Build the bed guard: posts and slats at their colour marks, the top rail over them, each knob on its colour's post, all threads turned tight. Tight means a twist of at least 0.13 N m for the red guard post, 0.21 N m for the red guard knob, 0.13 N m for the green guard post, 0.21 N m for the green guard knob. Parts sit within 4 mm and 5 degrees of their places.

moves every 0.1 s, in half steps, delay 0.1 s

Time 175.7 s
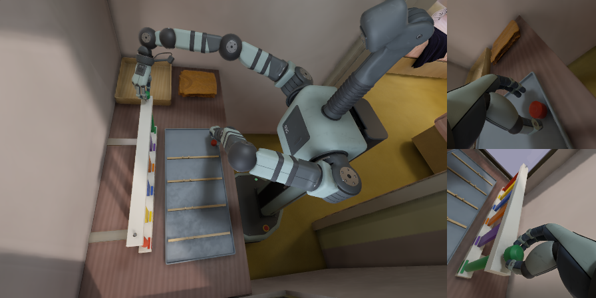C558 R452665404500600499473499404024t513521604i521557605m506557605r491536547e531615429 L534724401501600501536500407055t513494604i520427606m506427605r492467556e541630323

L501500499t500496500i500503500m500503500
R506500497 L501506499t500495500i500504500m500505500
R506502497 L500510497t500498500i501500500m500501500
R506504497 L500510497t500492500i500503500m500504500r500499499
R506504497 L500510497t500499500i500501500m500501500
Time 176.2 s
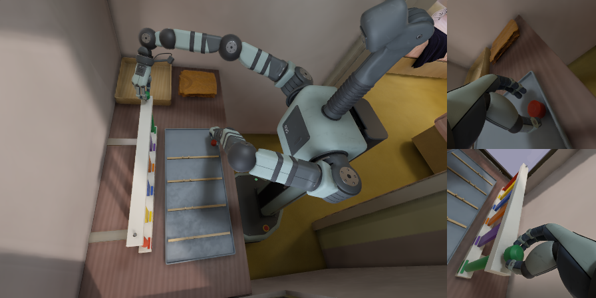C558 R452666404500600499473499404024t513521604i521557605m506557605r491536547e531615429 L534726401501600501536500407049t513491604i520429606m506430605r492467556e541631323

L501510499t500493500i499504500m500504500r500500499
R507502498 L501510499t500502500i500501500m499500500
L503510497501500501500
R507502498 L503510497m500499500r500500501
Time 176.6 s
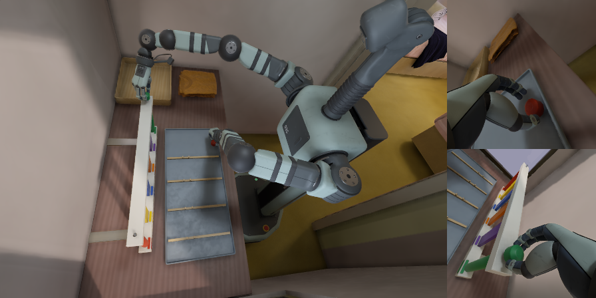C558 R452667404500600499473499404024t513521604i521557605m506557605r491536547e531616429 L534728401501600501536500407042t513487605i520432606m505432605r491466555e541633324

L501510499
R506502497 L501510499
L501512499e501520499
R507504498 L501510499e500522492
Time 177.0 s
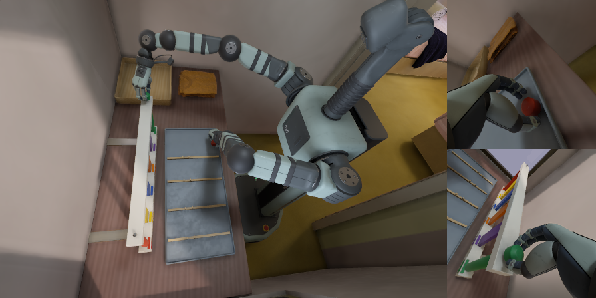C558 R452667404500600499472499404024t513521604i521557605m506557605r491536547e531616429 L534731401501600501536501407045t513489605i520432606m505432605r491466556e542635324

R507506498 L501506499
R507510498
R504514498
R504518498
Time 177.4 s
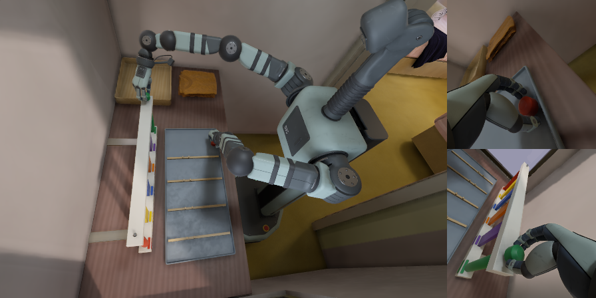C558 R452668404499600499472499404023t513521604i521556605m506557605r491536547e531616429 L534732401501600501536501407045t513489605i520432606m505432605r491466556e542638323

hold
R504500498
hold
hold
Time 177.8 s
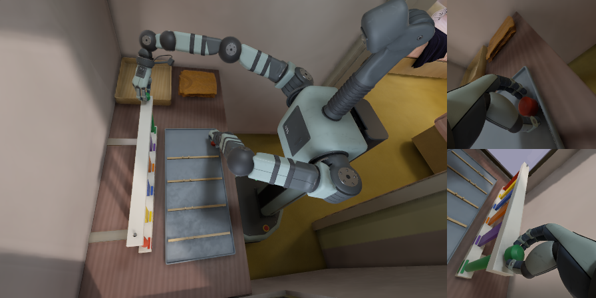C558 R452668404500600499472499404023t513521604i521556605m506558605r491536547e531617428 L534732401500600501536501407045t513489605i520432606m505432605r491466556e542638323

R507500498t502525491m499488495
hold
hold
R507500498
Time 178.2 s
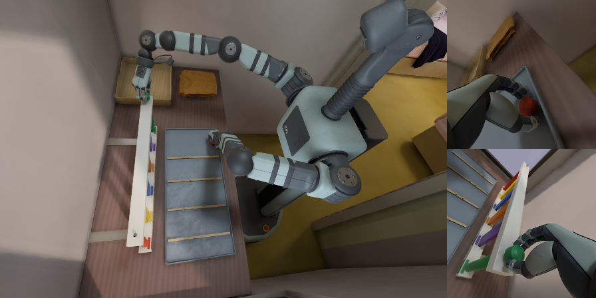C558 R452668404500600499473499404023t513521604i520556605m505557605r491536547e531617428 L534732401501600501536501407045t513489605i520432606m505432605r491466556e542638323

R511500500
hold
R507500498
R501498496
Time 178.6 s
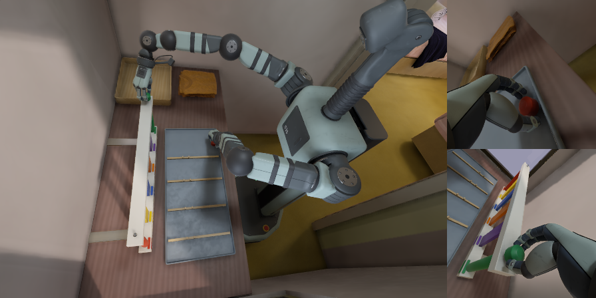C558 R453668404500600499473499404023t513521604i520556605m505557605r491536547e531615430 L534732401501600501536501407045t513489605i520432606m505432605r491466556e542638323

R504498493
R508498494
R511496497
R513498498
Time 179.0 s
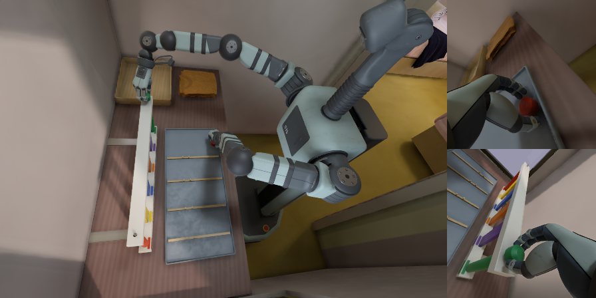C558 R453668404500600499472499404023t513521604i520556605m505557605r491536547e531615429 L534732401501600501536501407045t513489605i520432606m505432605r491466556e542638323

R511498500
R509498503
R507498504
R504498504
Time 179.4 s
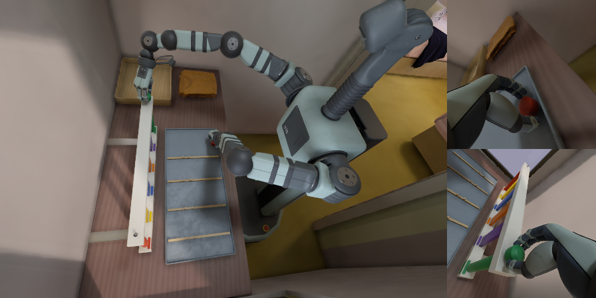C558 R454668404500600499473499404023t513521604i520556605m505557605r491536547e532613431 L534732401501600501536501407045t513489605i520432606m505432605r491466556e542638323

R500500503
R499500501
R500498497
R501500496501500501500
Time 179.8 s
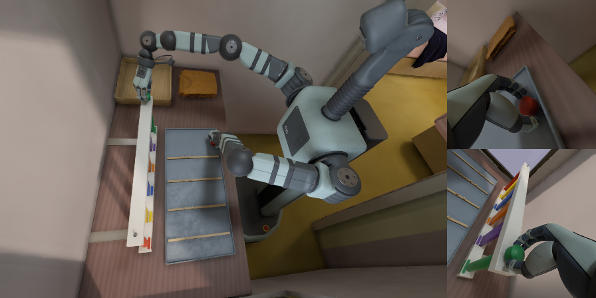C558 R453668404500600499473499404023t513522604i521557605m505558605r491536547e531616430 L534732401501600501536501407045t513489605i520432606m505432605r491466556e542638323

R507504495
R510508498
R508508500
R507508498
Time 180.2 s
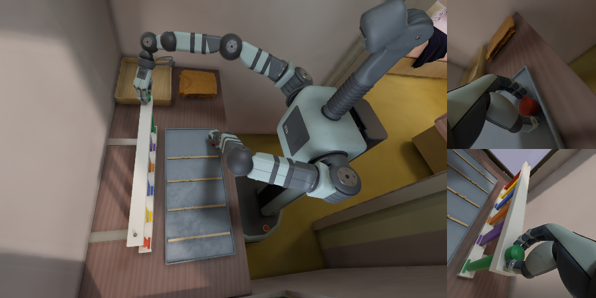C558 R453669404500600499473499404023t513522604i521557605m505558605r491536547e532615430 L534732401501600501536501407045t513489605i520432606m505432605r491466556e542638323

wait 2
R506506500
hold
Lt500498500i500502500m500502500
Lt500495500i500505500m500505500
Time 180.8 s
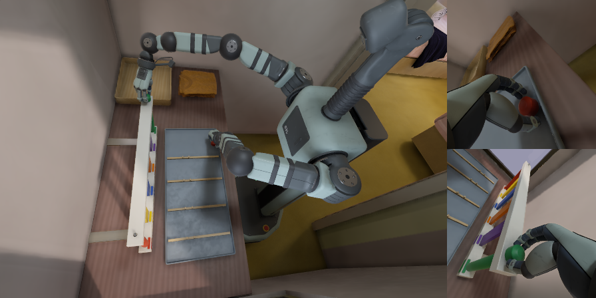C558 R453670404499600499473499404023t513522604i520557605m505558605r491536547e532615430 L534732401501600501536501407045t513489605i520432606m505432605r491466556e542638323

hold
Rt501524491i498486495 Lt500495500i500505500m500505500
Lt500496500i500506500m500505500
Lt500496500i500506500m500505500
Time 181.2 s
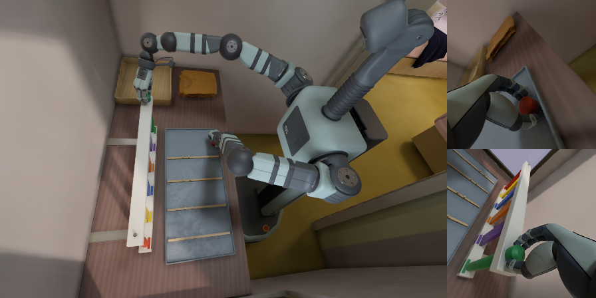C558 R453670404499600499473499404023t512522604i521556605m505558605r491536547e532615430 L534732401501600501536501407034t513484605i520438606m505437605r491466556e542638323

Lt500496500i500506500m500505500
Lt500496500i500506500m500505500
Lt500499500i500502500m500501500
Lt500489497i499505498m500504498r500500499
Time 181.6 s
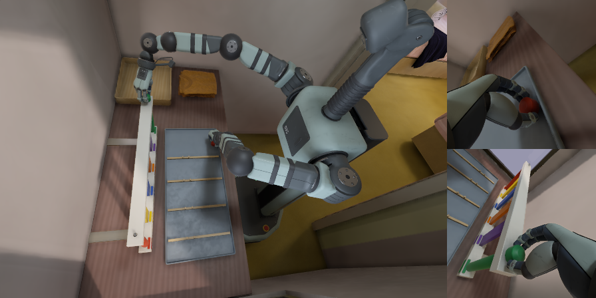C558 R453670404499600499473499404023t511522604i521556605m505558605r491536547e532615430 L534732401501600501536501407027t513482605i520444606m505442606r491466556e542638323

Lt502478494i499509497m500508497r500500497
Rt504525491 Lt502472490i498513495m499512495
hold
Li498514496m499513495r500500498
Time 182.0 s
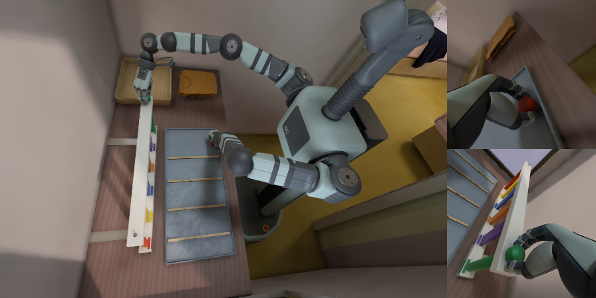C558 R453670404499600499473499404023t512522604i521556605m505558605r491536547e532615430 L534732401501600501536501407023t513479604i520445605m505442605r491466553e542638323

Lt503475491r500500498
L501500499r500500498
Lr500500498
hold
Lr500499498
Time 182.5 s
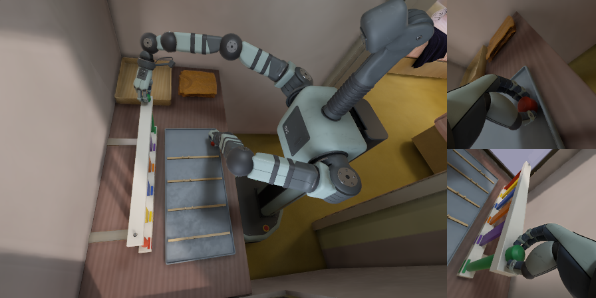C558 R453670404499600499473499404023t512522604i521556605m505558605r491536547e532615430 L534732401501600501536501407023t513479604i520445605m504442605r492466550e542638323

hold
L501496499
L496482499i498514495r500499498
L487466496
L476444494
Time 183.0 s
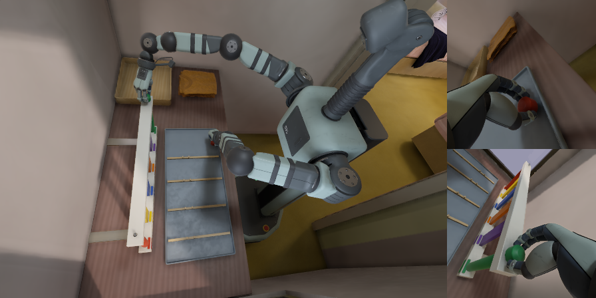C558 R453670404499600499473499404023t512522604i521556605m505558605r491536547e532615430 L533730401500600501536501407023t513479604i520445605m504442605r491465548e541637323

L466428490500498500500
L455418478500488500500
L453418459500478500500
L455424437500464500500e501444441
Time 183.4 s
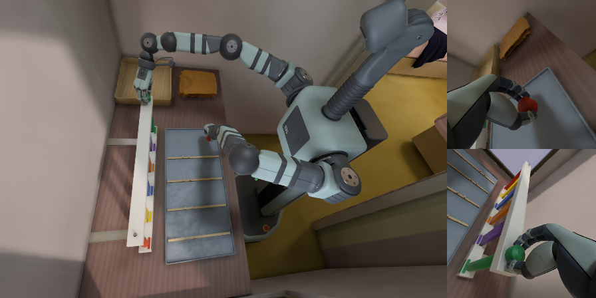C558 R453670404499600499473499404023t512522604i521556605m505558605r491536547e532615430 L525715397500600501541501409023t513479604i520445605m504442605r491464547e541626319

L462432421500452500500e503452435
Rt505525491 L466440414500444500500
L465442411500442500500
L467444412500444500500
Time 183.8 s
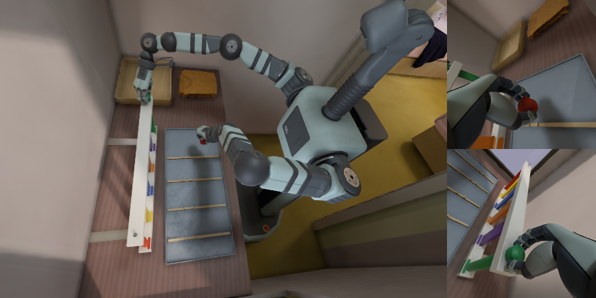C558 R453670404499600500473499404023t512522604i521556605m505558605r491536547e532615430 L516702381500600501570501429023t513479604i520445605m504442605r491464547e541615307

L465442411500442500500
L468442411500442500500
L468442411500442500500
L465444411500442500500e519468471
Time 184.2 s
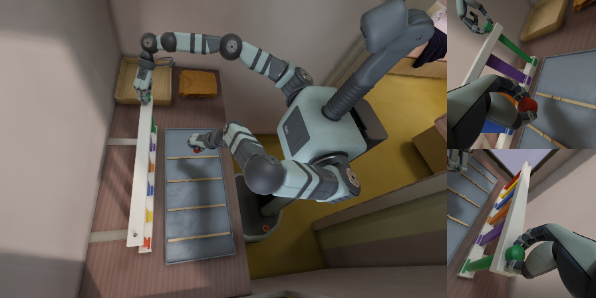C558 R453670404499600500473499404023t512522604i521556605m505558605r491536547e532615430 L509690362500600502593501463023t513479604i520445605m504442605r491464547e545604298

L465446411499442499500
L464450409499442499500
L467454409500442500500
L465458408500442500500
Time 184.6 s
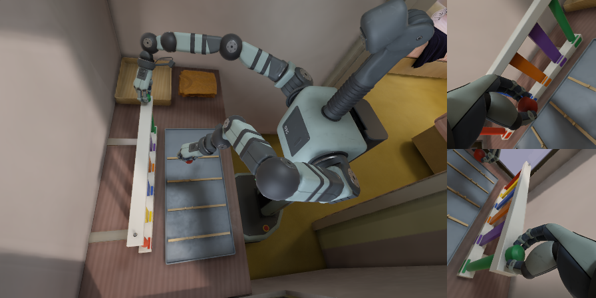C558 R453670404499600500473499404023t512522604i521556605m505558605r491536547e532615430 L501679343500600501600500505023t513479604i520445605m504442605r491464547e549597293

L467462409500442500500
L465466411500442500500e510478510
L465468408500440500500e512472522
L465470408500442500500e510474531
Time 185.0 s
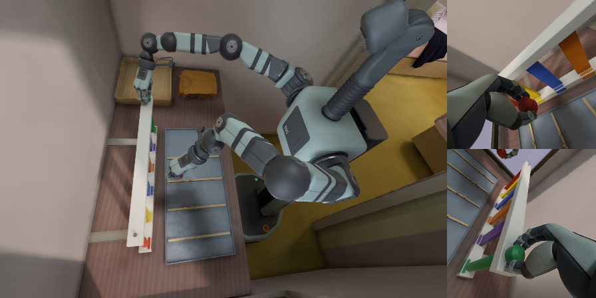C558 R453670404499600500473499404023t512522604i521556605m505558605r491536547e532615430 L493672325500600502589499545023t513479604i520445605m504442605r491464547e552592291

L467472409499442499500e504482539
L465476411499442499500e496494543
L465476411499442501500e489508544
L465478408499442501500e482522546
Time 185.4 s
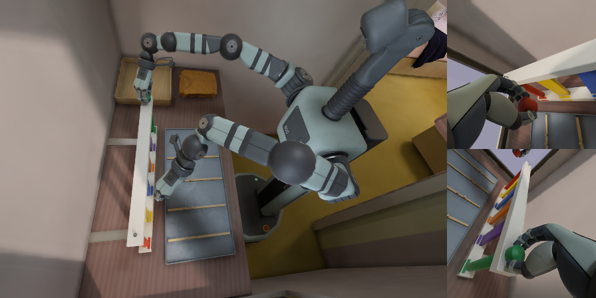C558 R453670404499600500473499404023t512522604i521556605m505558605r491536547e532615430 L485666305500600502562499579023t513479604i520445605m504442605r491464547e554588298

L467478409500442500500e471538549
L468480413500446500500e464554554
L471482419499448499500e460578558
L473486432499458501500e454600550
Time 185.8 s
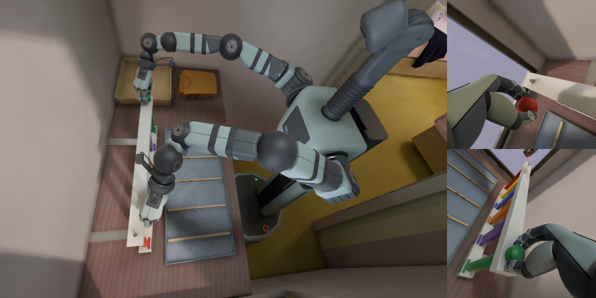C558 R453670404499600500473499404023t513522604i521556605m505557604r491536547e532615430 L478663287500600502525498597023t513479604i520445605m504442605r491464547e550594308

L471494449500468503500e460610531
L472502460500474503500e469608510
L475504471499480501500
L481514482
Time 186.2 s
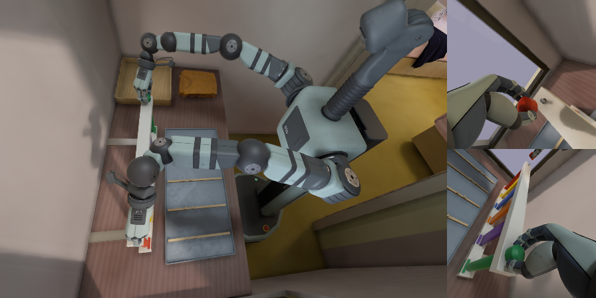C558 R453670404499600500473499404023t513522604i521556605m505557604r491536547e532615430 L471662277499600502502498600023t513479604i520445605m504442605r491464547e542614314

L487518488500496500500
L495510493
hold
hold
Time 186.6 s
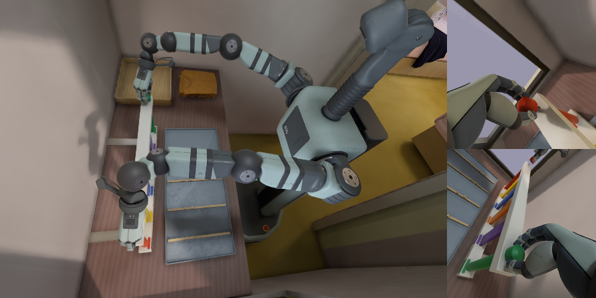C558 R453670404499600500473499404023t513522604i521556605m505557604r491536547e532615430 L467665275500600502499498600023t513479604i520445605m504442605r491464547e540622312

hold
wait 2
L508500500
L511500500
hold
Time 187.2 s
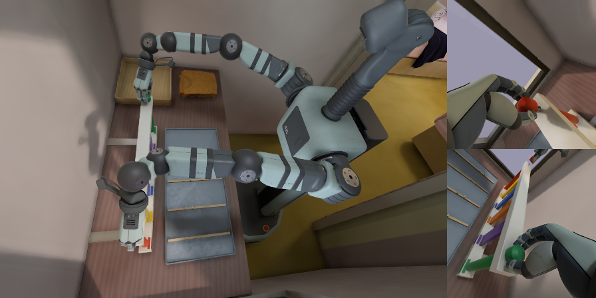C558 R453670404499600500473499404023t513522604i521556605m505557604r491536547e532615430 L468665275500600502499498600023t513479604i520445605m504442605r491464547e540622312

hold
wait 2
Ri497486495 L504504501
L504508501
L504508501
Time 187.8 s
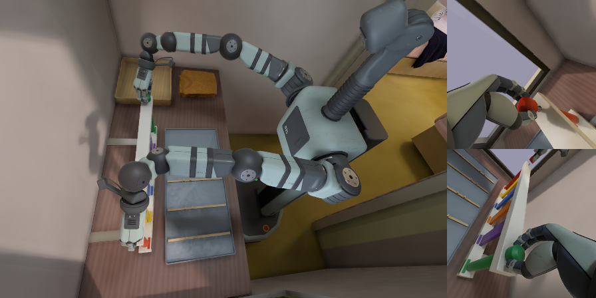C558 R453670404499600500473499404023t513522604i521556605m505557604r491536547e532615430 L468665275499600502499498600023t513479604i520445605m504442605r491464547e540622312

L504506501
L506506500
L506506500
L506506500
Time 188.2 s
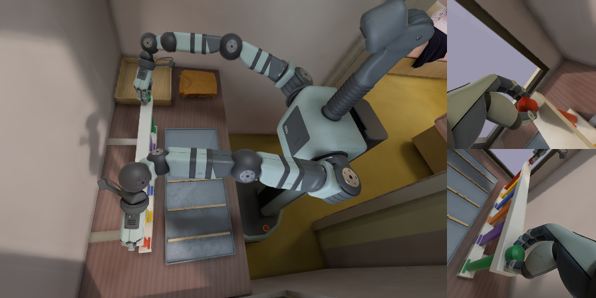C558 R453670404499600500473499404023t513522604i520556605m505557604r491536547e532615430 L468667275499600502499498600023t513479604i520445605m504442605r491464547e540623312

L506506500
L506506500
L506510500
L506514500
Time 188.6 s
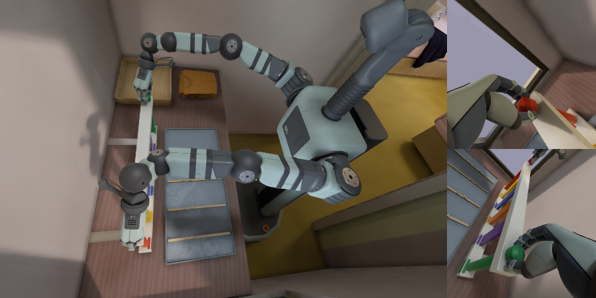C558 R453670404499600500473499404023t513522604i520556605m505557604r491536547e532615430 L468668275499600501499499600023t513479604i520445605m504443605r491464547e540623312

L507516498
L507516498
R504500498500500500500 L504500498500500500500
hold
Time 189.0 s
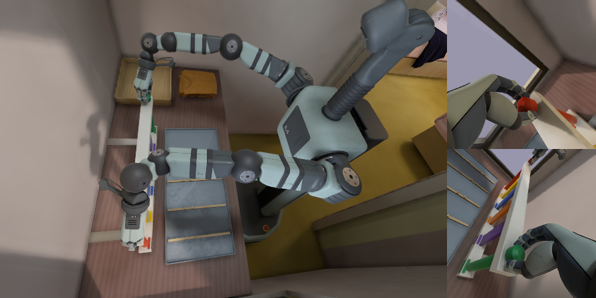C558 R453670404499600500473499404023t513522604i520556605m505558605r491536547e531615430 L468668275498600501499499600022t513479604i520446605m504443604r491464547e540623312

R504500498
hold
L508498500500500500500
hold
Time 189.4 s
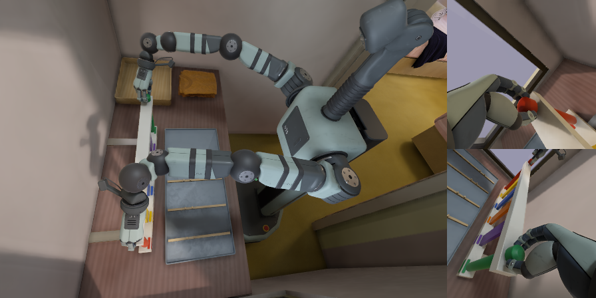C558 R453670404499600500473499404023t513522604i520556605m505557604r491536547e532615430 L467668275499600501499499600023t513479604i520445605m504443605r491464547e540623312

L508498500501500499500
hold
L507496498500498497500t503475491i497515495m501513495r500499500
Rt502525492i498486496 L506498497
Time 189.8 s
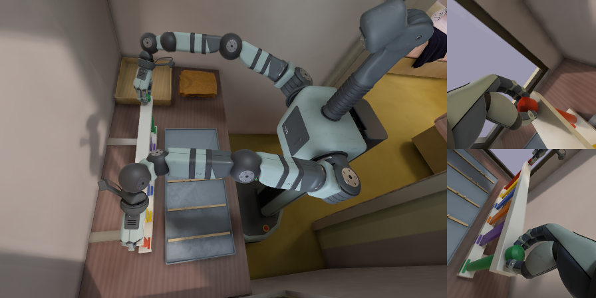C558 R453670404499600500473499404023t513522604i520556605m505557604r491536547e532615431 L468668275500600502499498600023t513479604i520445605m504443605r491464547e540623312

L504500498
L507500495
L508500494
L511500494
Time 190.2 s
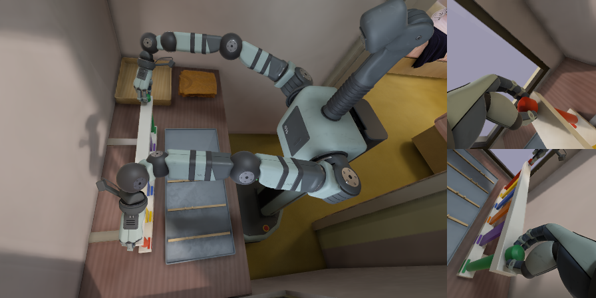C558 R453670404499600500473499404023t513522604i520556605m505557605r491536547e532615430 L467668275501600501498499600023t513479604i519445605m506443605r491463547e540624311

L514500497t503474491i498513496m499511496
L514500499
L511500502
L509500505
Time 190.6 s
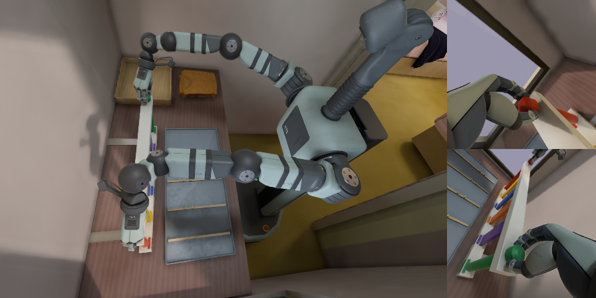C558 R453670404499600500473499404023t513522604i520556605m505557605r491536547e532615430 L468668275500600501498499600023t514480604i519445605m506444605r491463547e540623312

L506500505
L502502504
L501502501
L503500497t500475491m500512495
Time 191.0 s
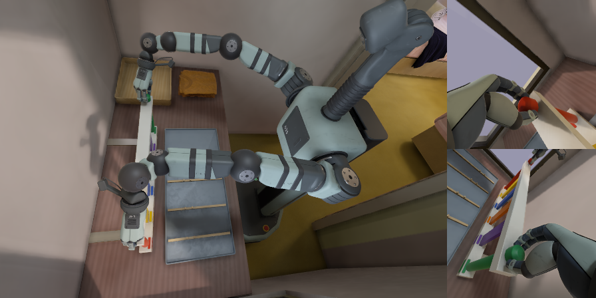C558 R453669404499600500473499404023t513521604i520556605m505557605r491536547e532615430 L468668275501600501498499600023t514479604i519445605m505443605r491463547e540624312

L504500496
L508504497
L510508498
L511508500
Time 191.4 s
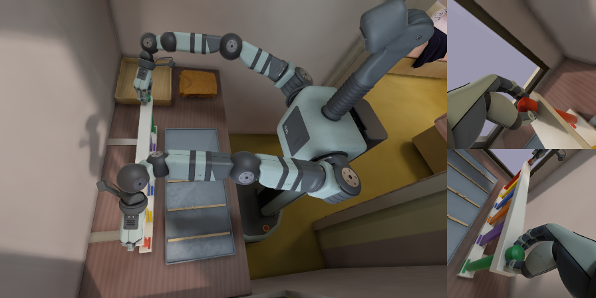C558 R453669404499600500473499404023t513522604i520556605m505557605r491536547e532615430 L468669275501600501498499600023t513479604i519445605m506443605r491463547e540624311

L508508500
L507506498
hold
hold
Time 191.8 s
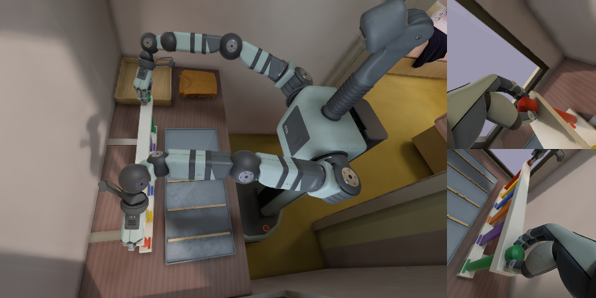C558 R453669404499600500473499404023t513522604i520556605m505558605r491536547e532615430 L468670275500600501498499600023t513479604i519445605m506443605r491463547e540624312

Rt501524492
Rt501522493i498487496m501489496 Lt502477493i499512496m499511496e500498500
Rt501521493 Lt502478493m499510496
R504500498500502500500t501520493i498488496m500490496 L508506497503504500500t502479494i499511497e502478504
R504500498500522500500t502519494 L510504495503522500500e507450504
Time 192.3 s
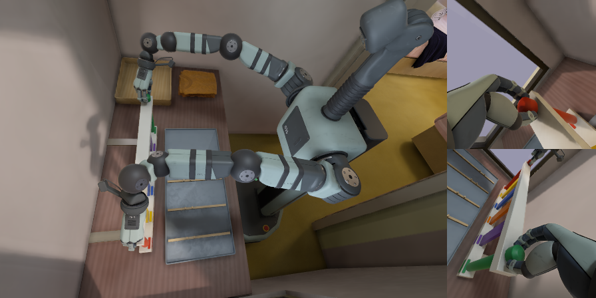C558 R453669404499600500473499404023t512522604i520556605m506558605r491536547e532615430 L468670275500600501498499600023t513480604i519445605m505443605r491463547e540623312

R504500498500544500500i498489497m499491497 L511504494500542500500t501480494i499510497m500509497e518414495
R504500498500566500500m500491497 L513504495500562500500e529392469
R504498498499578501500 L511502497500576500500e537396442
R504500498500588500500 L511500497500586500500
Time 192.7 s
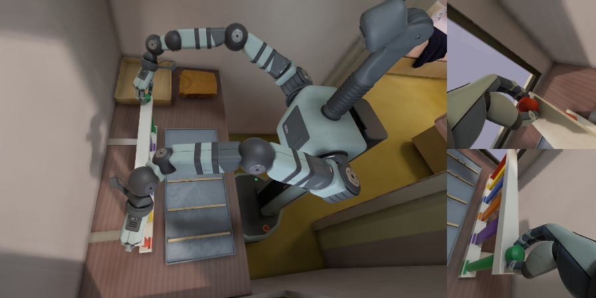C558 R453669404500600500448499415023t512521604i520556605m505558605r491536547e536606435 L468670275500600501525499597023t515480604i520445605m505444605r491463547e544606311

R503500500500600500500 L508500497500600500500
R503500500500610500500 L507502495501612501500
R503500500500616500500 L506502497501616501500t498480494m500508497
R500500500501618501500 L504502496500618500500
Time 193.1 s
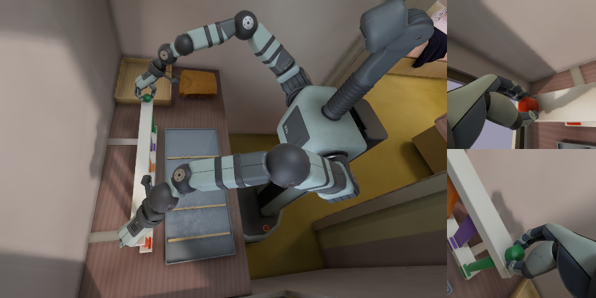C558 R453669404500600499405499468024t512521604i520556605m506558605r491536547e540597436 L468669275500600501581499558023t515480604i520445605m505444605r491463547e554589295

R500500500501618501500 L504502496500618500500
R501500501500610500500 L504502496501612501500
R504502504500592500500 L505500494500592503500
R506502505501572499500 L505500494499572501500
